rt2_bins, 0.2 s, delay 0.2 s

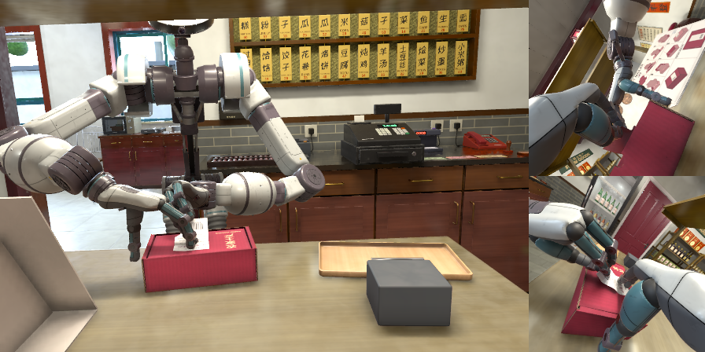R 772 -79 72, 11 26 -96, 32 90 28, 119, tips 21 -14 152, 30 130 154, 6 132 154. L 714 -23 112, 92 11 -37, -37 48 -79, 0, tips 21 -52 152, 30 -66 154, 6 -65 153. Base. Camera 1620 1 386, -96 18 -19, 19 98 -4

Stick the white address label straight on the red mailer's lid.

0 128 128 128 128 128 128 0 128 128 128 128 128 128 128 127 128 129 127 131 128 128 128 255 128 129 128 128 127 128 128 127 128 128 128 128
